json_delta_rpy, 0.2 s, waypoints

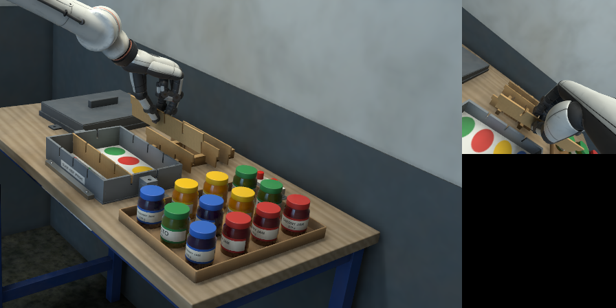R 645 52 160, 22 1 -98, 96 18 22, 0, tips 21 56 176, 34 74 178, 9 76 177, -14 60 80, -31 59 72. Base. Camera 9 -1335 690, 49 79 -38, 87 -48 12

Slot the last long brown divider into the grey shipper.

{"arm": {"position": {"x": -43.4, "y": 32.6, "z": -1.0}, "rotation": {"roll": -1.0, "pitch": 4.5, "yaw": 0.0}, "thumb": {"thumb_x": 3.1, "thumb_y": 25.4, "thumb_z": -10.3}, "index": {"index_x": -4.0, "index_y": -12.7, "index_z": -4.9}, "middle": {"middle_x": -0.8, "middle_y": -10.3, "middle_z": -5.5}, "ring": {"ring_x": -0.3, "ring_y": 0.4, "ring_z": -0.4}, "little": {"little_x": 0.7, "little_y": -0.6, "little_z": -0.2}}, "base": {"forward": 0.0, "left": 0.1, "turn_left": 0.0}}
